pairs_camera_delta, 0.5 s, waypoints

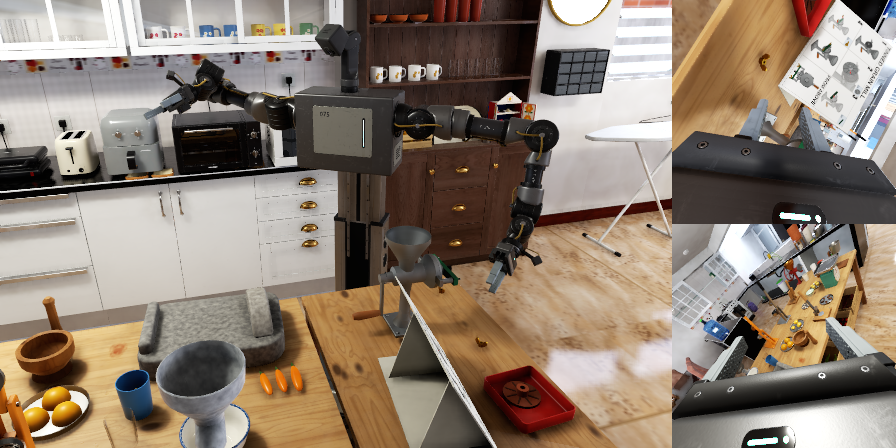R -581 -368 1612, -54 53 -65, -70 15 70, 110. L 467 182 1494, -53 77 -35, -37 -58 -73, 44. Base. Camera 926, -1 -91 -41

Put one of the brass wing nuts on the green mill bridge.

R: position x=+0 y=+0 z=+0 | L: position x=+20 y=+35 z=-24 rotation rx=+16.5 ry=+5.4 rz=-12.6 grip=-3 | base forward=+0 left=+0 turn_left=+0.0
